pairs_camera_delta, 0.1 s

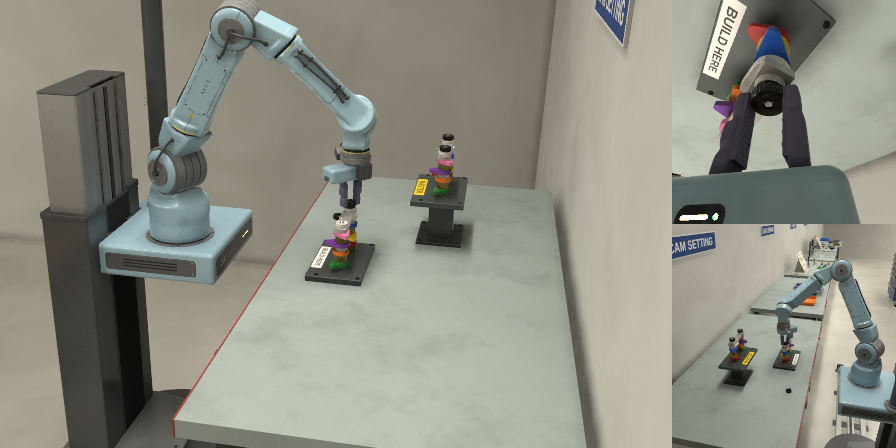R 42 -57 1882, -2 93 37, 82 -19 53, 24. Base. Camera 783, 2 -93 -37

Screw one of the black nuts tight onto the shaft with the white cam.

position x=+3 y=+2 z=-5 rotation rx=-0.6 ry=+25.9 rz=+10.3 grip=-10 | base forward=+0 left=+0 turn_left=+0.0
